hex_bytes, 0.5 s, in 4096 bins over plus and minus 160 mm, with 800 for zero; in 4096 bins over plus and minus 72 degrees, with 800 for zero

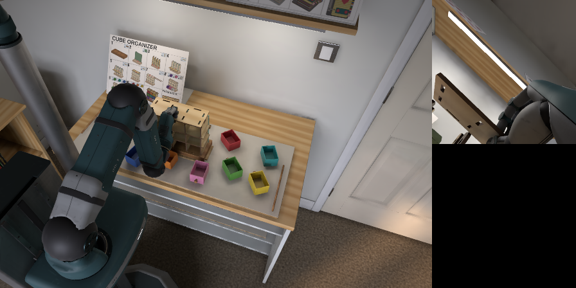R -132 841 871, 32 25 91, 7 -97 23, 0, tips 15 23 124, 20 36 108, 5 36 103. Base. Camera 1108, 2 76 65, 100 -3 0

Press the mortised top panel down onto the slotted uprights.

80680493F7F38037FEFFF800800800800800800800800800800800800
